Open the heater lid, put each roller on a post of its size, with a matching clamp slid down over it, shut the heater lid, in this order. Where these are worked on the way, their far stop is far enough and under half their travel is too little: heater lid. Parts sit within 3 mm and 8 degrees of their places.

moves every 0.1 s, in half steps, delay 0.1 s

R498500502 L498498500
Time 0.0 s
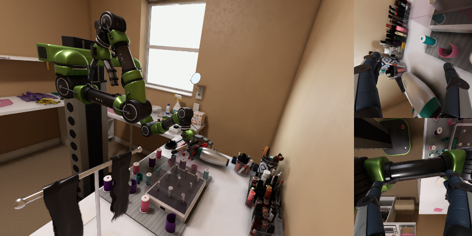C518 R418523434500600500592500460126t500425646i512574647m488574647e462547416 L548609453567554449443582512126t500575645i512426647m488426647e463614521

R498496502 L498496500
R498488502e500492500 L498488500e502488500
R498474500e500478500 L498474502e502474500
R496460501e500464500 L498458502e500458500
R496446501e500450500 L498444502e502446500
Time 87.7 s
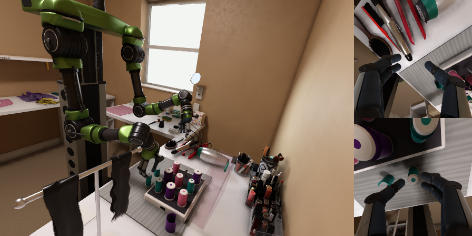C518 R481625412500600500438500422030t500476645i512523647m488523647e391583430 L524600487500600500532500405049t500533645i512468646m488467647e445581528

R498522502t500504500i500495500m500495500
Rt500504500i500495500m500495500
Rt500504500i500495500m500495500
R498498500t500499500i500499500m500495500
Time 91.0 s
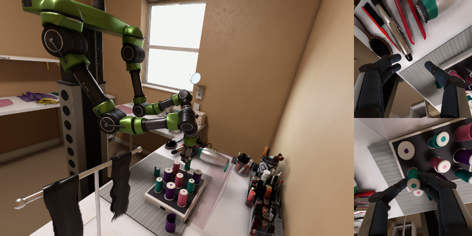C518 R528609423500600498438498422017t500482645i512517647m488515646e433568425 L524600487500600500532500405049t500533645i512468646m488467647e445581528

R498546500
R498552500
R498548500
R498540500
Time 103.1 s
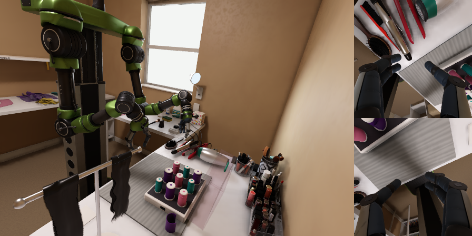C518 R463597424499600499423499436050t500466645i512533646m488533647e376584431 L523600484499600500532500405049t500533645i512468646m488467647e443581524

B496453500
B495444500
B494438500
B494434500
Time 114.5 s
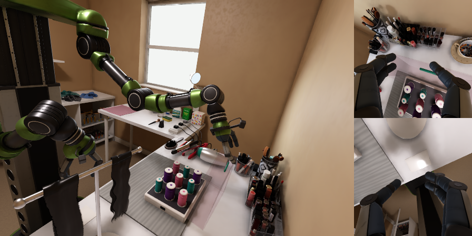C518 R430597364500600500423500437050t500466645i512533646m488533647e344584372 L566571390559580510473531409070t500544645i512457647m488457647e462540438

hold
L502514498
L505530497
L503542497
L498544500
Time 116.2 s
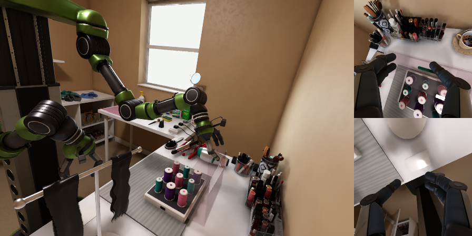C518 R430597364500600500423500437050t500466645i512533646m488533647e344584372 L549574398562578507474530408069t500544645i512457647m488457647e446561446

L397504556501502494500
L399512556501502494500
L401522556501502494500t500501501
L403530555499500494500
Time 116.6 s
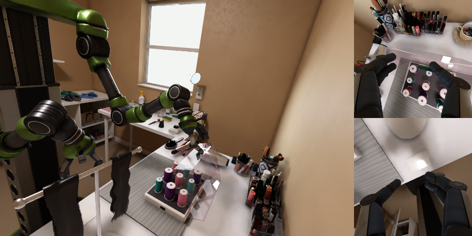C518 R430597364500600500423500437050t500466645i512533646m488533647e344584372 L534574407565575506474530408069t500544645i512457647m488457647e433571453

L405538553499500494500
L407546552499500494500t500501500
L410554550498502492500
L416560548498502492500
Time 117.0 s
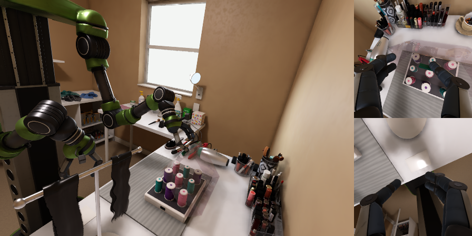C518 R430597364500600500423500437050t500466645i512533646m488533647e344584372 L520579415568573504474529408069t500544646i512457647m488457647e417579461

L420568546500502492500
L425574542500500492500
L430580537499500494500
L438582534499500494500t500502500
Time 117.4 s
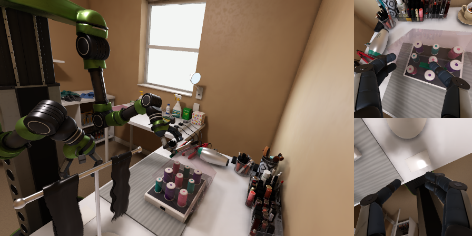C518 R430597364500600500423500437050t500466645i512533646m488533647e344584372 L507589421571570503475530408069t500543646i512457647m488457647e399583469

L449580529499500494500
L458574525499502494500
L467566519499500494500
Rt500496500i500504500m500505500 L475558516
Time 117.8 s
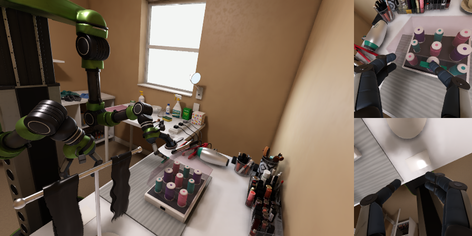C518 R430597364500600500423500437050t500466645i512533646m488533647e344584372 L499601426573568501475529408069t500543646i512457647m488457647e387584475

Rt500487500i500512500m500513500 L482550510501500496500
Rt500480500i500520500m500521500 L486542509501500496500
Rt500475500i500526500m500526500 L489536506t500503500
Rt500473500i500528500m500526500 L493530506499500496500
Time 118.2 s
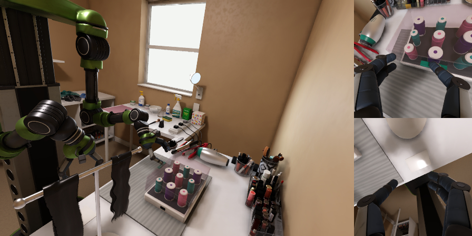C518 R430597364500600500423500437078t500452646i512546647m488547647e344584372 L496609427574567501475530408069t500544646i512457647m488457647e381583477

Rt500477499i500523499m500523499 L495524503
Ri500514499m500514499 L495518503
L491494506
Rt500498500 L484470510t500507500i500496500m500496500
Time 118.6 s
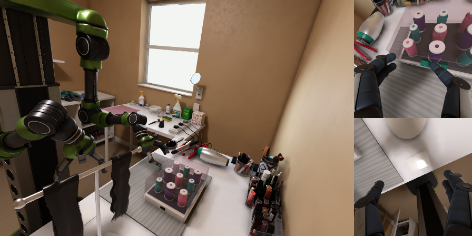C518 R430597364500600500423500437126t500426645i512573646m488573647e344584372 L495612428575566500475529408070t500544645i512457647m488457647e379583478

L467436519t500517499i500487500m500487500
L450406527t500520500i500479500m500479500
L434394534t500522500i500477500m500479500
L430396537t500516500i500480499m500481499
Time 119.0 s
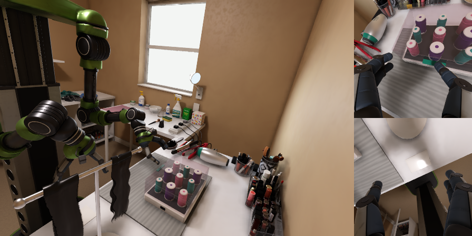C518 R430597364500600500423500437126t500424645i512574646m488574647e344584372 L490603431575566501475529408102t500562646i512442647m488442648e375582480

L438416534t500510500m500487499
L452438526
L469462517i500498500
hold
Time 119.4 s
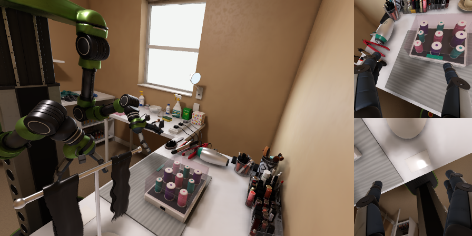C518 R430597364500600500423500437126t500425645i512574646m488574647e344584372 L482591435575566501475530408126t500575645i512427646m488426646e370581481

hold
hold
hold
L498498500
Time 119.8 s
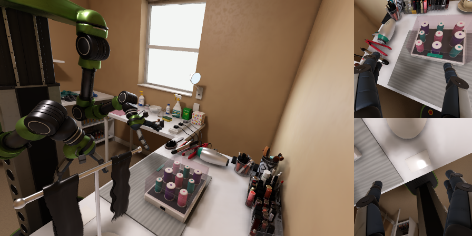C518 R430597364500600500423500437126t500425645i512574646m488574647e344584372 L480588436575566501475530408126t500575646i512426646m488426646e369581482

hold
hold
hold
hold
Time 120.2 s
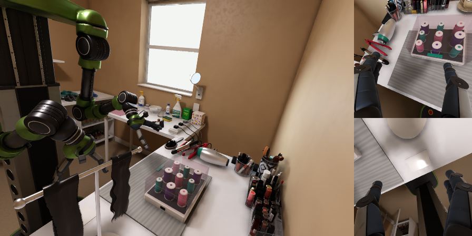C518 R430597364500600500423500437126t500425645i512574646m488574647e344584372 L480588436575566501475530408126t500575646i512426646m488426646e369581482

hold
hold
hold
hold
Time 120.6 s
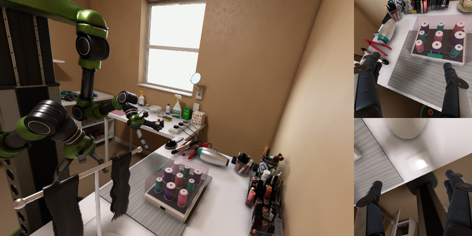C518 R430597364500600500423500437126t500425645i512574646m488574647e344584372 L480588436575566501475530408126t500575646i512426646m488426646e369581482

done
